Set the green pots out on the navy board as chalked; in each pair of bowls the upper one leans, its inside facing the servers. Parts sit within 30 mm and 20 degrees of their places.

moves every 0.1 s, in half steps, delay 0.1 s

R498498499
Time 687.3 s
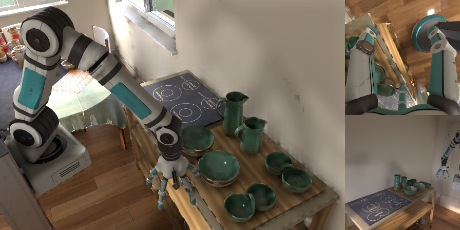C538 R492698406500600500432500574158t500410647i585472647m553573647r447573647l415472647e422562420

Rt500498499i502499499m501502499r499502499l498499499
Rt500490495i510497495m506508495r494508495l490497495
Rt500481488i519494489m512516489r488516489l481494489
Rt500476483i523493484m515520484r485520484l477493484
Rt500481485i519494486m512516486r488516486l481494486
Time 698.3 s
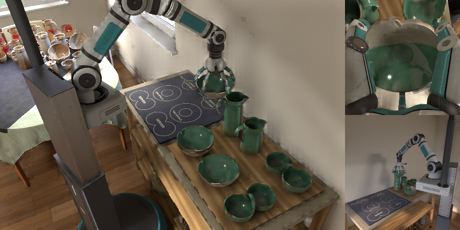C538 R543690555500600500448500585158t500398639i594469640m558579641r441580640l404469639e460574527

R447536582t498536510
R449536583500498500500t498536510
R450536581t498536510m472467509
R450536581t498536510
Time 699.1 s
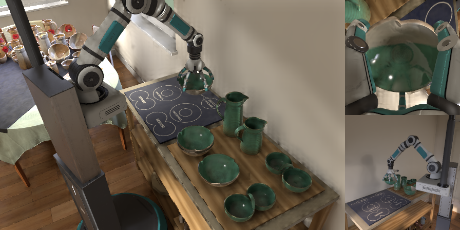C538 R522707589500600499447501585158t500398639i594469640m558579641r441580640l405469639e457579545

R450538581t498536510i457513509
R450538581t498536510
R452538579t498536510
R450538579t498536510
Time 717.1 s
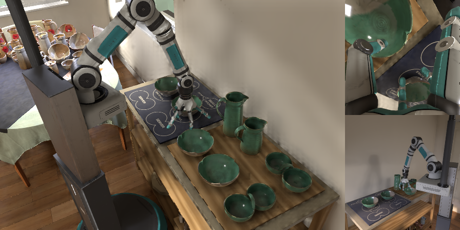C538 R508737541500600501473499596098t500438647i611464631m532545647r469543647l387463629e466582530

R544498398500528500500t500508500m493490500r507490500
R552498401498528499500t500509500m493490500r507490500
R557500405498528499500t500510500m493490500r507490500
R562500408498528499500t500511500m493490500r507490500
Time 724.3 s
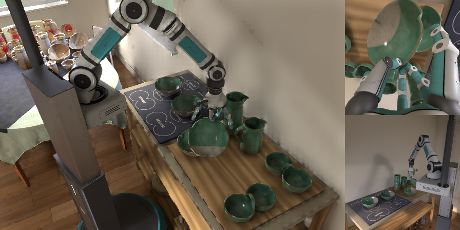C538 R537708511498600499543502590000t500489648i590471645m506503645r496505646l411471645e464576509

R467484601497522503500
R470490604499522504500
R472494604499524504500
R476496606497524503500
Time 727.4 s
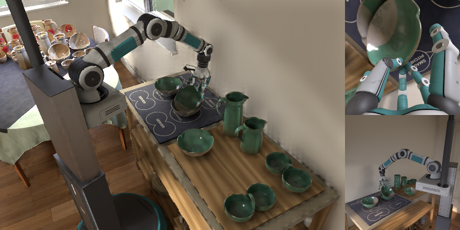C538 R530732611487599493591514539000t500489647i590471645m507503645r496505646l411471645e470615562

hold
hold
R499500497t500517490m491491492r508489492
R499504497t500501500m500499500r500499500
Rt500499500m500501500r500501500
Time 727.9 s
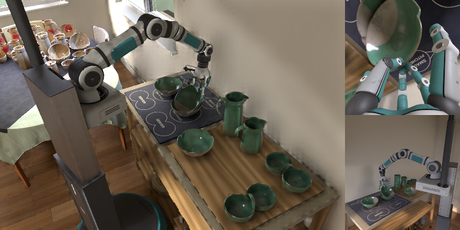C538 R530732611487599493591514538000t500489647i590471645m507503645r496505646l411471645e470615561

Rm500501500r500501500
Rt500500499m500500499r500500499
Rt500499499m500500498r500499498
Rt500495500i502500499m502502498r497502498l498500499
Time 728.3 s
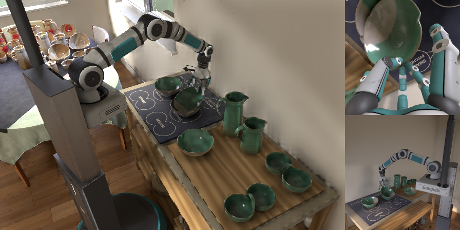C538 R531733611487599493591514538006t500488647i590471645m509507647r495509647l411471645e471615562

Rt500492500i511496494m503508499r494507499l488496494
Ri513496492m504511499r492510499l487496492
Ri513496492m503509501r494507501l485495490
R499494497t500500499i512496491m500503501r498502501l487496490
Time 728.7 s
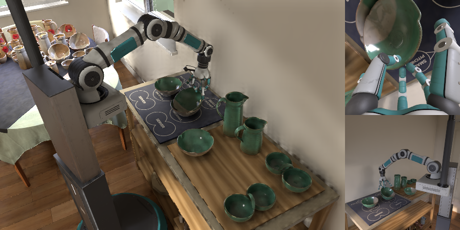C538 R530733610487599493591515538021t500481647i599468639m512514645r489515645l400467639e471615562

R495476496t500498499m501502501r499502501l490497492
R490452493t500494500i507498494m503504501r498504501l493498494
R491432489t500491500i505498496m505507500r495507500
R495424482502496501500t500489500m506509500r494509500
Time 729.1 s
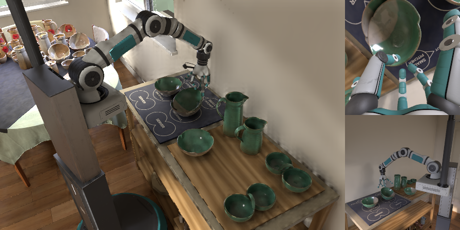C538 R529726610487599493591514538030t500477647i610464632m514518646r487519646l389464630e469611561

R514426462503490499500t500489500i502499498m507510500r493510500
R533432439503482499500t500488500m507510500r493510500
R547440422504478499500t500488500m507510500r492510500
R553448416504474499500t500488500m507510500r492510500
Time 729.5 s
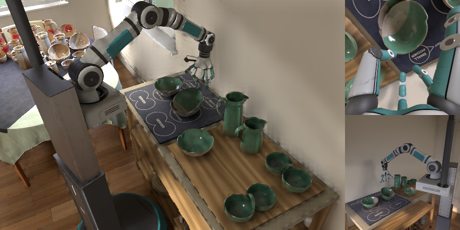C538 R533711601489599494587513547056t500463647i612463629m521529646r479529646l388464629e467599555

R554456414504474499500t500489500i501500500m507510500r493510500
R554462412503474499500t500489500m507510500r493510500
R555466410503472497500t500489500m507510500r493510500
R557468411505472497500t500489500m507510500r493510500
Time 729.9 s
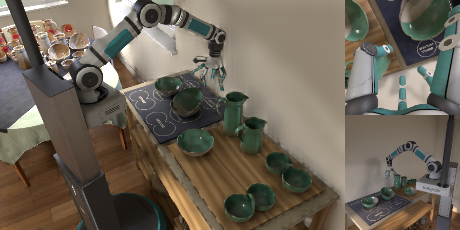C538 R546702582490599496576510564084t500449647i613463629m529540646r471541646l388464629e470594545

R557472411505472497500t500488500m507510500r493510500
R557476411503472497500t500488500m507510500r493510500
R556480408503472497500t500488500m507510500r493510500
R556482408503472497500
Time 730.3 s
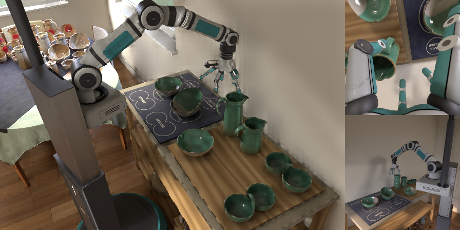C538 R558697563493600497561506579113t500435647i613463629m537551647r463552647l388464629e474593535

R558486409503472497500r497504500
R558490409501470496500m502502500
R556498408501470496500
R556504408503472497500
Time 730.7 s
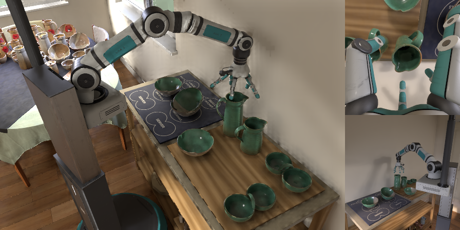C538 R571694543496600498542503591125t500429647i613463629m541557647r459557647l388464629e479597526

R555512410503472497500
R554522412502472494500
R550540421502474494500
R542556431501478496500
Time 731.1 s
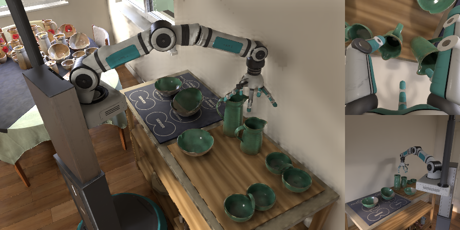C538 R584699524498600500522500598126t500429647i613463629m542557647r459557647l388464629e486608517

R527566454501486498500
R514564475499492497500
R505552491
R499536497
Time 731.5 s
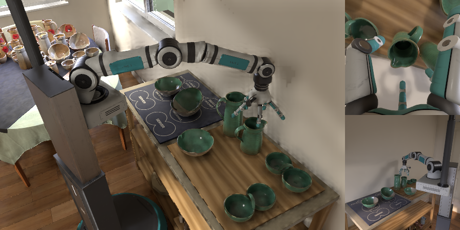C538 R590713515499600500512500599126t500429647i613463629m542557647r459557647l388464629e491624512

R496518501
hold
hold
hold
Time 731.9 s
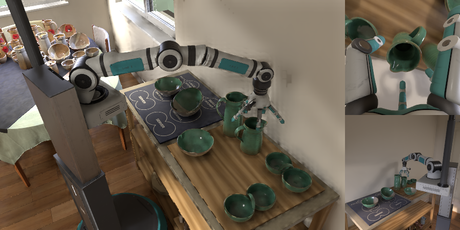C538 R590717515499600500512500599126t500429647i613463629m542557647r459557647l388464629e491627512

hold
hold
hold
R495496503
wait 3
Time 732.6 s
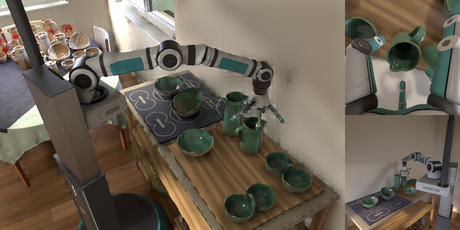C538 R590716516500600500513500599126t500429647i613463629m542557647r459557647l388464629e491627512

R493522502t500505500m498498500r501498500
R491544503501498498500t500507500m496495500r503495500
R491558503t500506500m494492500r505492500
R493554502m497496500r503496500
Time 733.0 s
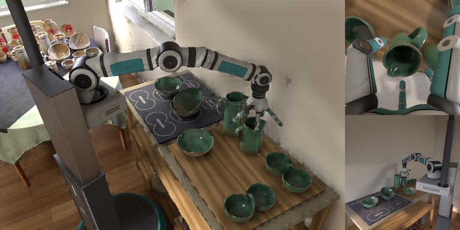C538 R589723516500600500512500599118t500434647i613463629m540554647r460555647l388464629e492628512

R496548501m497496500r503496500
R498534499
R496518499t500502500
Rt500503500
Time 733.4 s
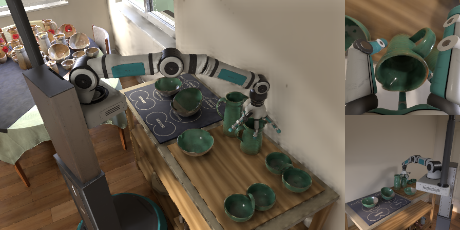C538 R589733516500600500512500599109t500435647i613463629m536550647r464550647l388464629e492635512

Rt500504500
Rt500502500m498497500r502497500
Rt500499500m499499500r501499500
Rt500502500m497496500r503497500
Rt500506500m496495500r504495500
